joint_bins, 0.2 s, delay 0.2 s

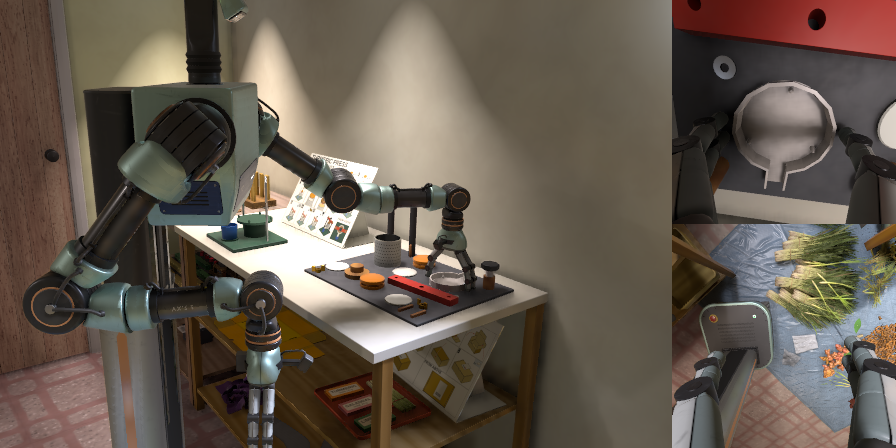R joints -45 6 140 1 -95 93, 185 -261 825, 0 -6 -100, 1 -100 6, 126, tips 0 -75 146, 12 74 147, -12 74 147. L joints 46 15 43 10 -90 -56, 624 389 848, 0 0 -100, -71 70 0, 122, tips 0 70 145, 12 -69 146, -12 -69 146. Torso joints 759. Base. Camera 307 -1127 1426, 0 96 -27, 100 0 1

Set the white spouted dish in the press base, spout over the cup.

128 128 128 128 128 128 255 128 128 128 128 128 128 128 128 128 128 128 128 128 128 128 225 128 123 128 128 132 128 128 132 128 128 128 128 128
